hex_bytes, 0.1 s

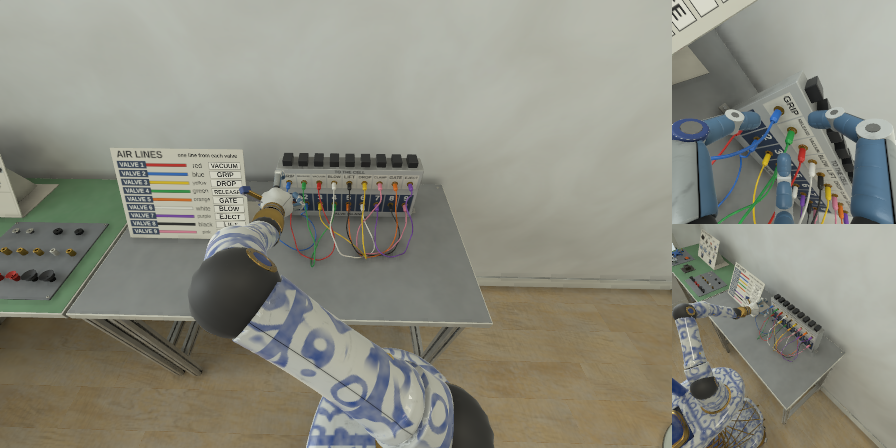R -160 547 639, 1 29 96, 87 -48 14, 59, tips 0 -37 139, 33 19 139, -33 19 139. Base. Head 0 48. Camera 1593, 0 74 67, 100 0 0

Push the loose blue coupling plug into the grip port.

83380873884177B7FE95A800800800800800800800800800800800800800800
